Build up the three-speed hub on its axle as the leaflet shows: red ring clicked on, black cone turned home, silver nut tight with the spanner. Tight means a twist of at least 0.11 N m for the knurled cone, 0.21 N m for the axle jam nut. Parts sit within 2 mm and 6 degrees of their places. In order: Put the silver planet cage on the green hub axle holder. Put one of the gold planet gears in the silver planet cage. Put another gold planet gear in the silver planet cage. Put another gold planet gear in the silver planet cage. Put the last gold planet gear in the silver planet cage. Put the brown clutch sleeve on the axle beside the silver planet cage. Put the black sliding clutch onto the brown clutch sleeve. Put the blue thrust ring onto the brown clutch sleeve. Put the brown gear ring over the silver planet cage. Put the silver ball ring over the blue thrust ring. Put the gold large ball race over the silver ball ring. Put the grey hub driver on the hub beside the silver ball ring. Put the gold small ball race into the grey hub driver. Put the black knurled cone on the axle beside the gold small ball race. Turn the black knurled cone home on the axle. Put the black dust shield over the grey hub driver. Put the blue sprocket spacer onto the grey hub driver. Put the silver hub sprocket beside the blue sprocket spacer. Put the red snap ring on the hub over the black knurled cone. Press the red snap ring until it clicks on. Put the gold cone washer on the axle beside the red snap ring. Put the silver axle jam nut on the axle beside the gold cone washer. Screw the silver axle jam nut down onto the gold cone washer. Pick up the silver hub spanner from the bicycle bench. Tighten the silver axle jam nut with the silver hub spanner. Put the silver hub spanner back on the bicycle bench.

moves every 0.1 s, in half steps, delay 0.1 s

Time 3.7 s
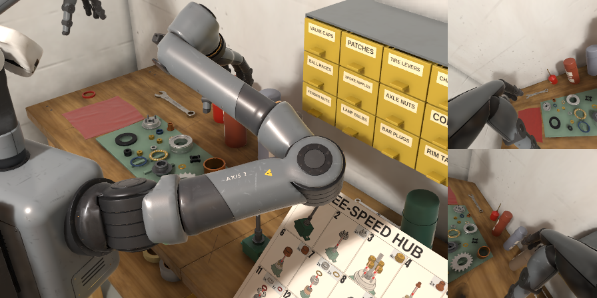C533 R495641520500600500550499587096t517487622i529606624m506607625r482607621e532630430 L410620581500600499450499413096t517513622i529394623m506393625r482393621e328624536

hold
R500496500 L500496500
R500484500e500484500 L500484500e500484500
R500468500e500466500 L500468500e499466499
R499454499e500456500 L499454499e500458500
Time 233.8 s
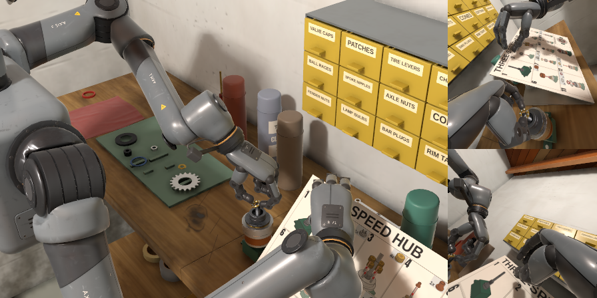C533 R540661450516556581509417555013t517532624i525561624m506561624r486561621e452684386 L511684479501600500405501532005t517470608i525441610m506456567r487459560e432607554

L501500504
L501496504
L501492501
L500488500
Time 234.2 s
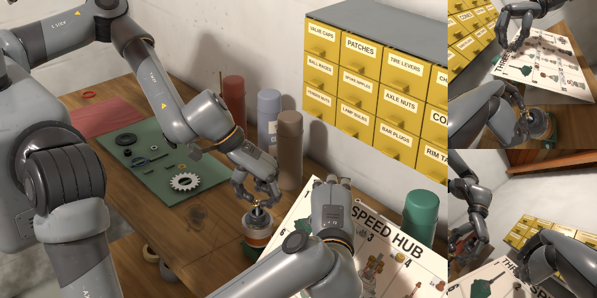C533 R541662450516556581509417555013t517532624i525561624m506561624r486561621e452684386 L511684479500600500405501532006t517470608i525441610m506456567r487459560e432607554

hold
hold
hold
hold
hold
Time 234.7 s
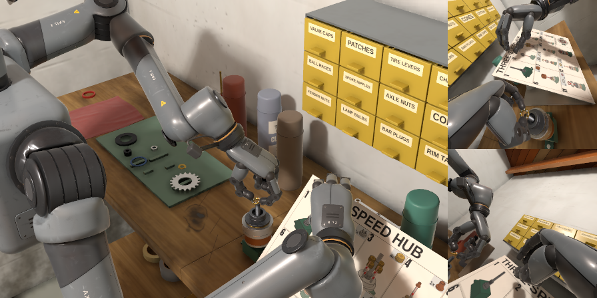C533 R541661450516556581509417555013t517532624i525561624m506561624r486561621e452684386 L511683479501600500405501532006t517470608i525441610m506456567r487459560e432606554

L499500501
L497502503
L497504503
L499504501
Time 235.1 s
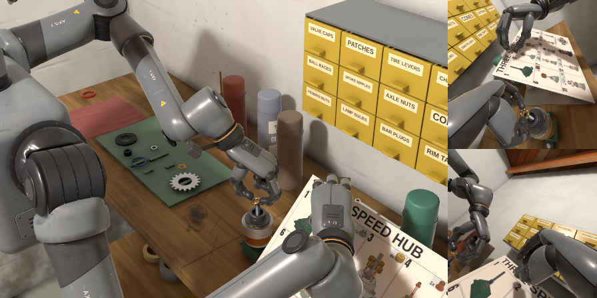C533 R541661450516556581509417555013t517532624i525561624m506561624r486561621e452684386 L511683480501600500405501532006t517470608i525441610m506456567r487459560e431606554

L501502501
hold
L499500501
Le500494500
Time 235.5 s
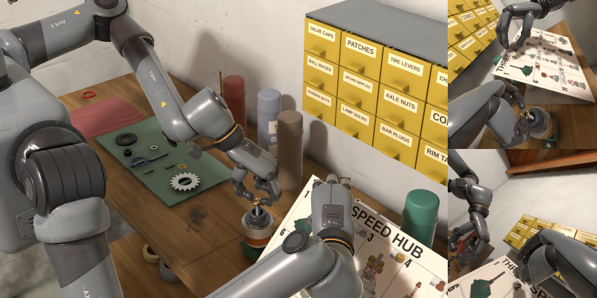C533 R541662450516556581509417556013t517532624i525561624m506561624r486561621e452684386 L511683480501600500405501532006t517470608i525441610m506456567r487459560e431607554

L497500500
L497500497
L499502496
hold
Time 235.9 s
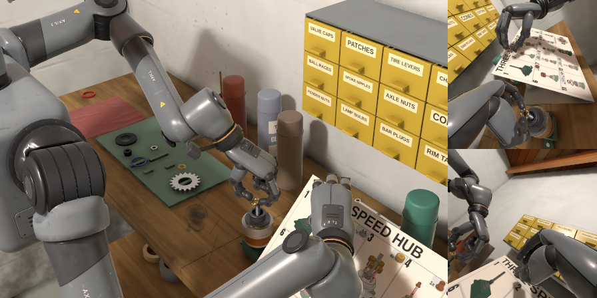C533 R541662450516556581509417556013t517532624i525561624m506561624r486561621e452684386 L510683480501600500405501532006t517470608i525441610m506456567r487459560e431606554

L501500499
L503500500
hold
L503498503
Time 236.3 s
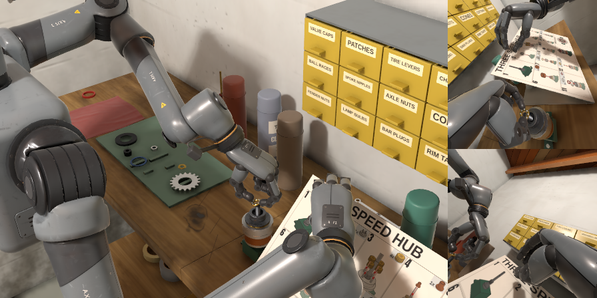C533 R541662450516556581509417556013t517532624i525561624m506561624r486561621e452684386 L511684479501600500405501532006t517470608i525441610m506456567r487459560e432606554

L501500504
L499500504
L497502500
L499504499
